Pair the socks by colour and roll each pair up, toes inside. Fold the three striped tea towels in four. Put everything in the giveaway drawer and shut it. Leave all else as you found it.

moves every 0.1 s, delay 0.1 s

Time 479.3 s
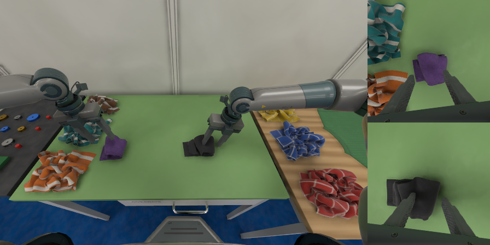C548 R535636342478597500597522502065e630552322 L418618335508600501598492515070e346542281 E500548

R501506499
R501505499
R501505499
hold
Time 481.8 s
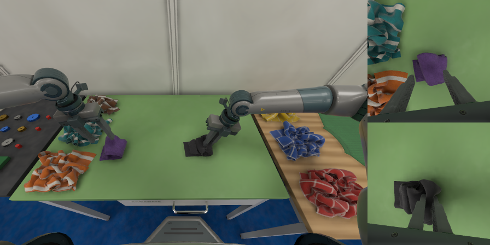C548 R530638342469595499595531501015e631555321 L418618335508600501598492515070e346542281 E500548

R499500499500500500493
R500500499500500500493
R500500499500500500493
R500501499500500500493
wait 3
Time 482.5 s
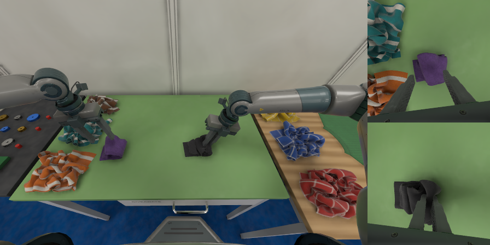C548 R529638342469595499595531501013e630555322 L418618335508600501598492515070e346542281 E500548

hold
hold
R500501499
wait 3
R500499499501499496500
R500497499501499491500
R499494499501499487500
R498493499501499485500
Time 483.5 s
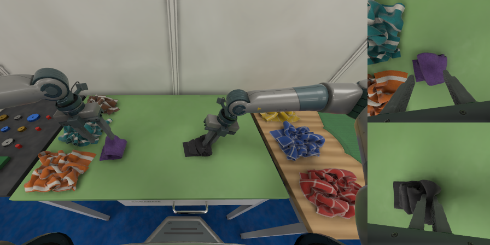C548 R529638342476597499597524502013e626553325 L418618335508600501598492515070e346542281 E500548

R496491499501499485500
R495490499501499485500
R494487499501499484500
R492485498501498483500
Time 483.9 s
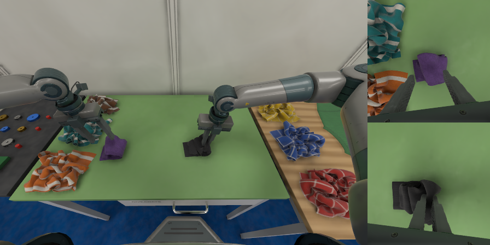C548 R528635342490599500599510503013e618549330 L418618335508600501598492515070e346542281 E500548

R490482498501498481500
R487481498501498481500
R486482498501497481500
R486485498501497481500e438477517
